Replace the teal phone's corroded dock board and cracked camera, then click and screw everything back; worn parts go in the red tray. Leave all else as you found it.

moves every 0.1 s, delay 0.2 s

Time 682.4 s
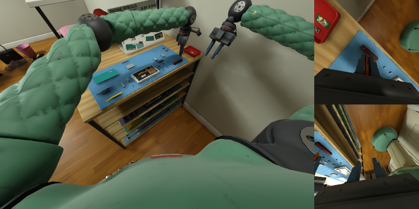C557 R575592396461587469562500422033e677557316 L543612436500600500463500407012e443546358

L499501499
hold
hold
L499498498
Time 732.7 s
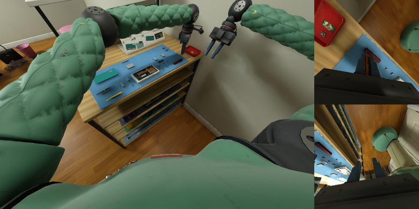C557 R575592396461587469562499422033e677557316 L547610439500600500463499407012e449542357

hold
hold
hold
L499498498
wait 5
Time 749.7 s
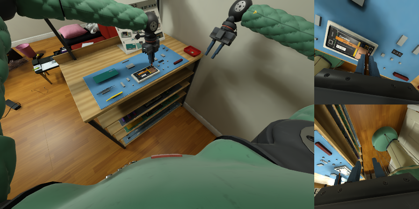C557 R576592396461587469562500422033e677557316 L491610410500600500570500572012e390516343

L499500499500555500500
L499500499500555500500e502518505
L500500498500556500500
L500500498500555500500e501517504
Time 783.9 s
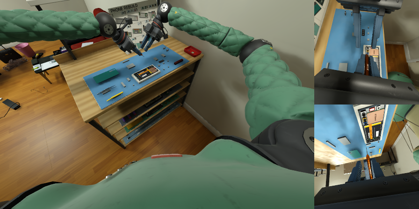C557 R479590411442567454562500422030e619572372 L474592406553577536552503415012e344529314

L498499498500495498500
hold
hold
L500498499
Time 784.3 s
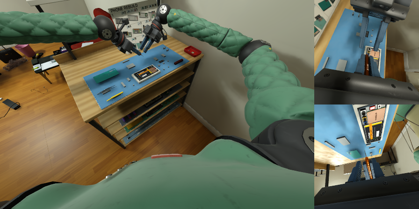C557 R478591410442567454562500422030e618573372 L473592406553574541562500421012e342529312

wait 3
L500499498
R500498499
hold
L500499499
R500499498
hold
R499500498
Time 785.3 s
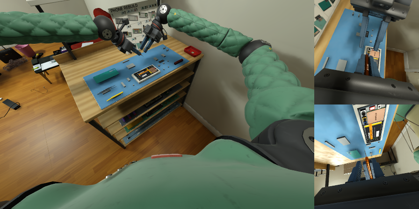C557 R478590410442567454562500422030e618572372 L473592406553574541562500421012e342529312

R497501497
R495504495
R493506494
R493506494
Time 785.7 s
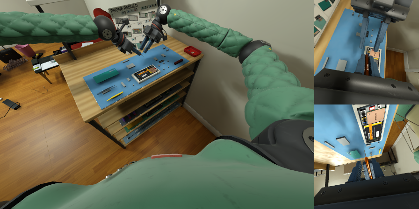C557 R478591410442567454562500422030e618573372 L473592406553574541562500421012e342529312

R494505494
R495504495
R496502496
R498501497
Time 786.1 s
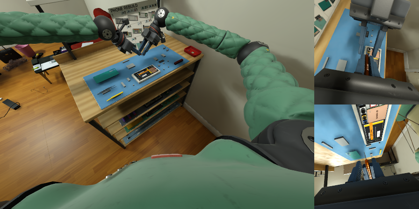C557 R476594408442567454562500422030e617574372 L473592406553574541562500421012e342529312

hold
hold
hold
R499498499500500500469
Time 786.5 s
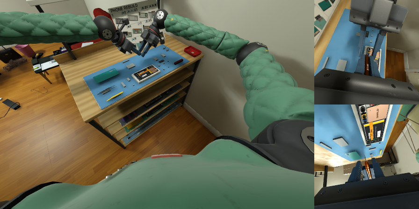C557 R475595407442567454562500422030e617575372 L473592406553574541562500421012e342529312

hold
hold
hold
hold
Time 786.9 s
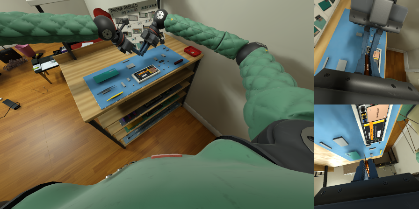C557 R474595407442567453562500422012e617575372 L473592406553574541562500421012e342529312

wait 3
L500498498500500500526
hold
hold
L500499499
hold
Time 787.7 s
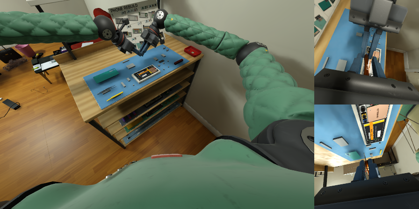C557 R474595407442567453562500422011e617575372 L474592406553574541562500421038e342529312

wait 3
L497494496
L492488493e495497494
R500498498 L486479487e492492488
L481472483
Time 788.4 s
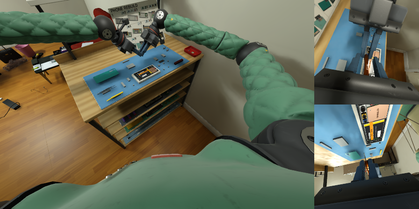C557 R474595407442567453562500422011e617575372 L473592406553574541562500421038e342529311

L479469483
R500499500500501500500 L481472484
R503500504501503498500 L485478488
R507500509501506496500 L491486491
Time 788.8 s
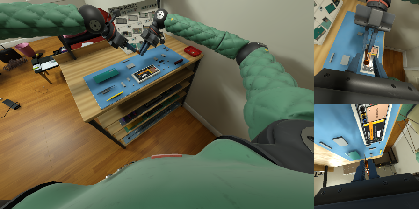C557 R475595407442567454562500422011e617575372 L466581400553574541562500422038e336524303

R513501517502512492500 L495491495
R519504525503518489500 L497494496
R523503530505521487500 L500498492
R526504532505522486500 L502502485e499501499
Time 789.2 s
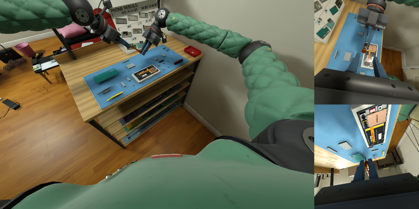C557 R478596411442571460554497416011e619572372 L461574396553574541562500421038e332523297

R527503534504524485500 L503508473e496501494
R527504534504524485500 L503512462e493504490
R528506534503524485500 L504516453e490508487
R528506534501524485500 L505516452e489509487
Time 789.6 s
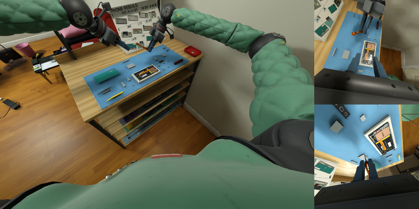C557 R488598425449584483522494403011e625563370 L462576390553574541562500421038e330522294

R529507535500524485500 L504516455e492510489
R529508535499525485500 L504513462e492509491
R529510535497525486500 L503510471e496508495
R529511535496525487500 L503506479
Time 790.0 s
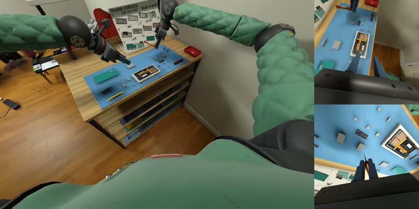C557 R501601441466594501485495401011e625556371 L463583371553574542562500422038e326524287

R528512534495524488500 L502503487
R528511533494524488500 L501501493
R526510531494523489500e471496514 L500500496
R522509527495520490500
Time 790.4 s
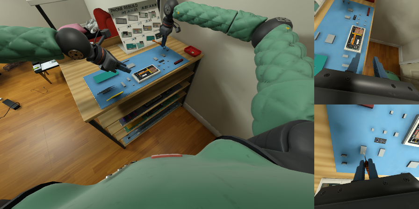C557 R513607457485599504449496414011e619552374 L465586361553574541562500421038e324526284

R517510520497516492500
R512513514498511494500
R507518507499506497500
R503521502499503499500
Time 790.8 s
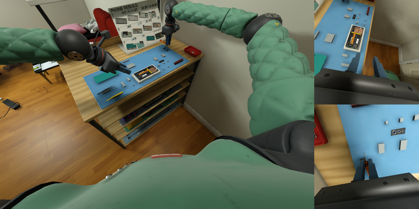C557 R523612469500600498425499434011e611550377 L464587361553574541562500421038e324526284

R501518499
R500512499
R500507499
R500505499
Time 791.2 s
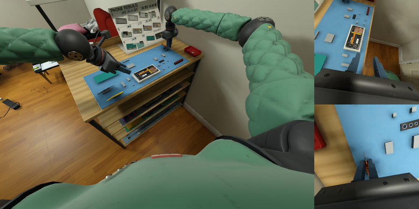C557 R525621471503600496421500439011e608554378 L464587360553574541562500421038e324526284

hold
hold
hold
R500498498500500500519
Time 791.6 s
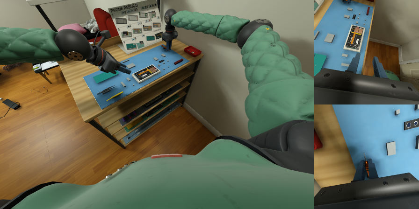C557 R525623471503600496421500438011e608555378 L465587360553574541562500421038e324526284

hold
hold
hold
hold
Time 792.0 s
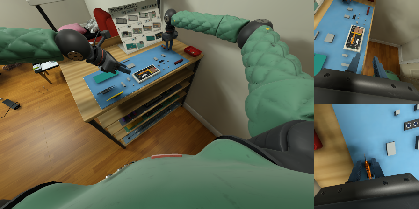C557 R525623471503600496421500438030e608555378 L464587361553574541562500421038e324526284

hold
R500492499
R500485499
R497480498501499501500
R493479495501497502540
R485484489500494504540
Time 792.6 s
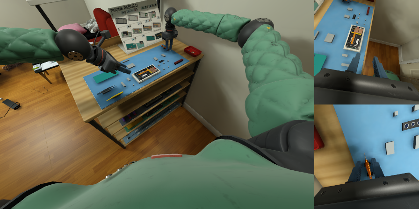C557 R525621471503600496421500438030e608554378 L464587360553574541562500421038e324526284

R476491483500491506540
R465497476501488508540
R458498472501485510528
R453498469501483512500e493512502
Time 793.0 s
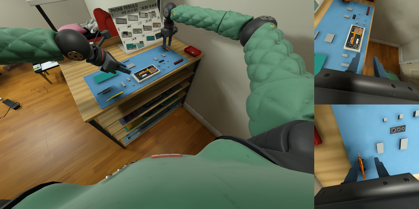C557 R519615467497600497427496432056e610553378 L464587361553574541562500421038e324526284

R453499468501483513500e493512502
R454498469502483512500
R452498468502483512500
R454498468501483512500
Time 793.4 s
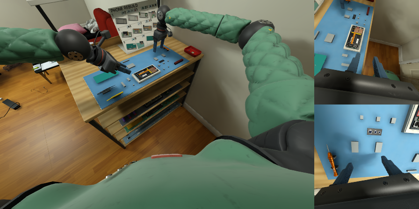C557 R500614455482598497446487417084e610556378 L465587361553574541562500421038e324526284

R453498467501483513500
R454498467501483513500
R455498467501483512500
R454498467501483512500
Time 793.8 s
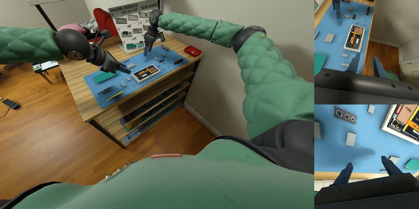C557 R479614441466594492472482406084e606562379 L465587361553574541562500421038e324526284

R454498468501483512500e475519505
R455497467501483512500e473519505
R455497467501483512500e472521504
R457498467501483512500
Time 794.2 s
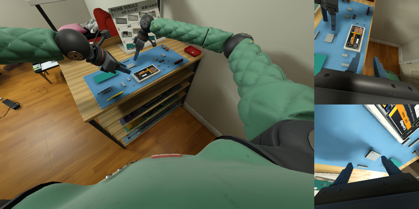C557 R460614427454587483500481402084e599570380 L465587361553574541562500421038e324526284

R456497467501483513500
R456497466501483513500
R457497468501484512500
R458497467501484512500
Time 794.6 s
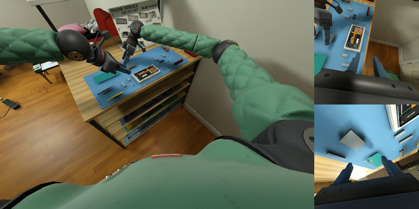C557 R440614413445578471529486405084e588578382 L465587361553574541562500421038e324526284

R460497469501485511500
R467498474501487509500
R475500479501490508500
R485507487501494505500
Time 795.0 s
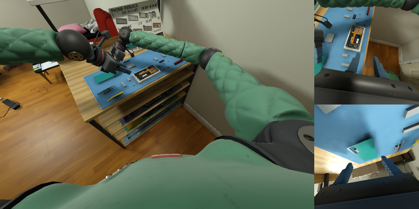C557 R422613399441569458552494415084e574587382 L465587361553574541562500421038e324526284

R492513493500496503500
R498515497
R500516498
R501510499
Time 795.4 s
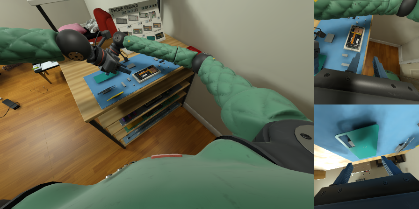C557 R413616393440564452562499422084e566593381 L465587361553574541562500421038e325526284

R501506499
hold
hold
hold
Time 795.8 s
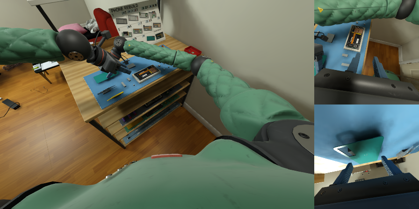C557 R413622393440564452562499422084e566596380 L465587361553574541562500421038e324526284

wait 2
R502499500
R503499500
hold
R501498499
hold
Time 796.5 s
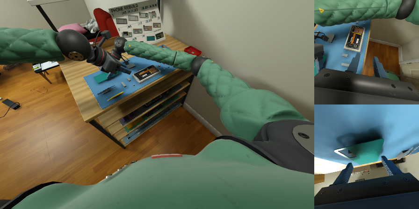C557 R414622393440564452562499422084e566596380 L465587361553574541562500421038e324526284

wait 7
R501499499501501500500
hold
R502500499
R501501499
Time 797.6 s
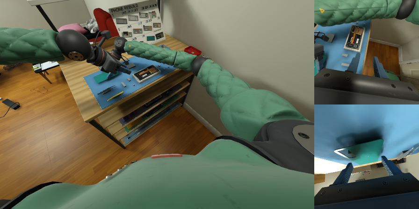C557 R413622393440565453562500421084e566596380 L465587361553574541562500421038e324526284

R501501499
hold
hold
hold
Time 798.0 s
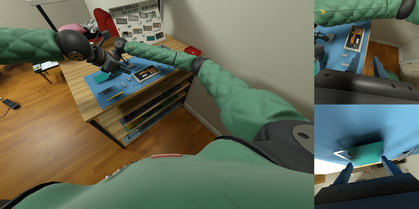C557 R414623393440565453562500421084e567597380 L465587361553574541562500421038e324526284

R501499500
hold
R501499499
hold
hold
R501499499500500500497
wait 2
R501498500500500501497
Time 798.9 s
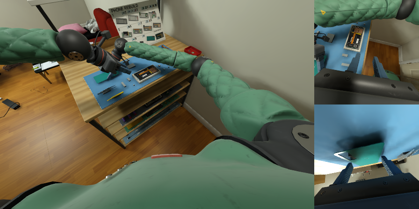C557 R414624393440565453562500421081e567597380 L465587361553574541562500421038e324526284

hold
R501498499500500500497
hold
R501498499500500500497
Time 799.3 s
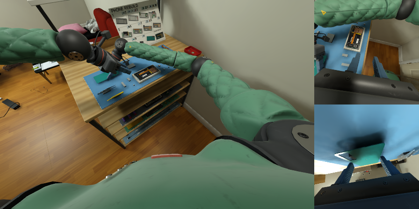C557 R414624393440564453562500421075e567597379 L465587361553574541562500421038e324526284

hold
R501498499500500500497
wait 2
R502493499e496496502
R502487499
R503481500
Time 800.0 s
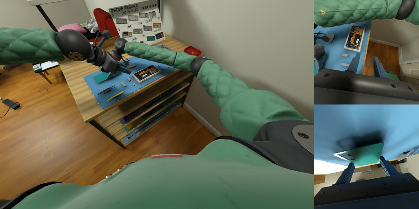C557 R413623393440564453562500421074e566597380 L465587361553574541562500421038e324526284

R506479500
R515483500
R525490501
R537495503
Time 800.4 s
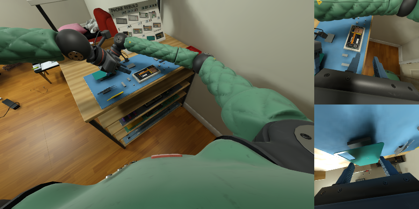C557 R415616393440564453562500421074e568593381 L465587361553574541562500421038e324526284

R546497502
R551498502
R553498503
R553498503
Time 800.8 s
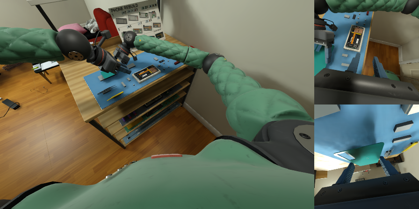C557 R432615394440564453561500421074e581592379 L465587361553574541562500421038e324526284

R553499503
R552499503e540498487
R553499503
R550498502
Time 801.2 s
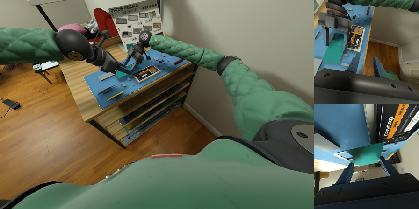C557 R454615396440564453561500421074e601593375 L465587361553574541562500421038e324526284

R545499502
R538499502
R528499501
R518503501
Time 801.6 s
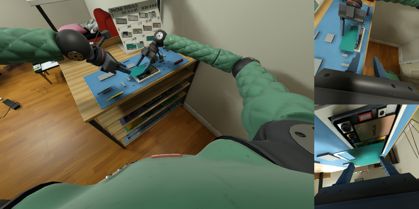C557 R475615398439564453561500421074e619591368 L464587361553574541562500421038e323526284

R509507500
R504507499
R501504499
R500501499
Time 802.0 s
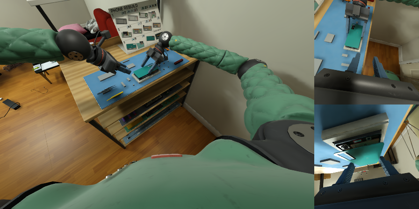C557 R481617398440564453562500421074e625591364 L464587361553574541562500421038e323526284

hold
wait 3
R499499499
hold
hold
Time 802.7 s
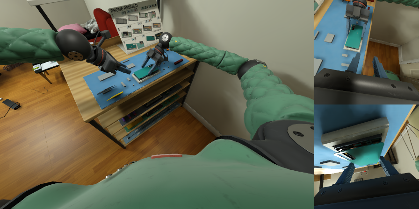C557 R481618398440564453562500421074e625592364 L464587361553574541562500421038e324526284

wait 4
R500500499
R501502499
R501503498
R500502499
R500501499
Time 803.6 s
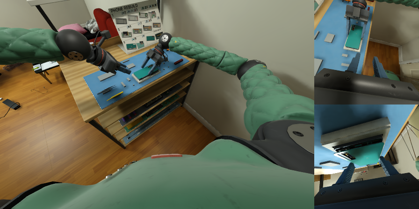C557 R481619398440564453562500421074e625592364 L464587361553574541562500421038e324526284

hold
hold
R500500499500500500505
hold
hold
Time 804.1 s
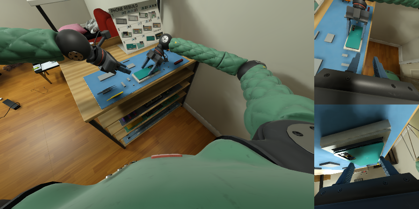C557 R481619398440564453562500421074e625593364 L464587361553574541562500421038e324526284

hold
hold
hold
R500494499
R500491499501500499460
